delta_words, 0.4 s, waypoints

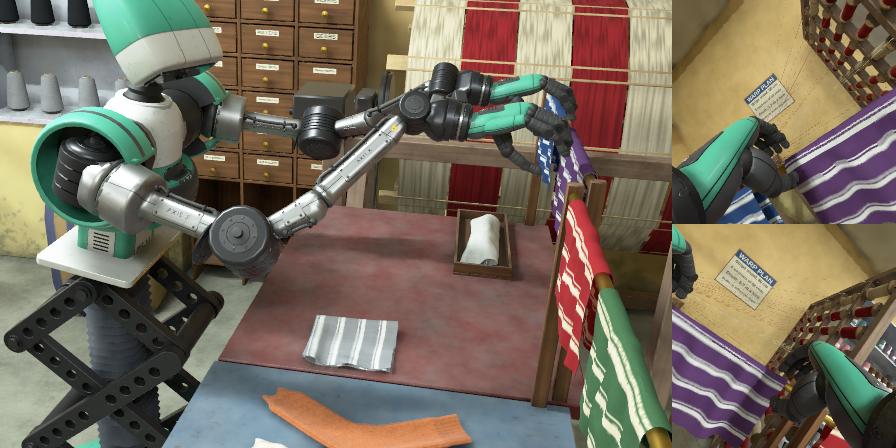R 344 333 1090, 72 68 -13, 67 -73 -13, 38, tips 15 21 124, 21 73 125, 4 73 125, -13 74 122, -27 76 110. L 418 332 1301, 72 68 -13, -66 74 13, 38, tips 15 -20 124, 21 -73 126, 4 -73 125, -13 -74 122, -27 -76 109. Base. Camera 1513, 1 39 92, 100 -3 0

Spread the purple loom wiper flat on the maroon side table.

R right 37 down 4 near 4 tipright 1 open 1t500500500m500500500r500500500l500500500 L right 17 down 8 near 2 tipaway 0 open 1t500500500m500500500l500500500 B500500500
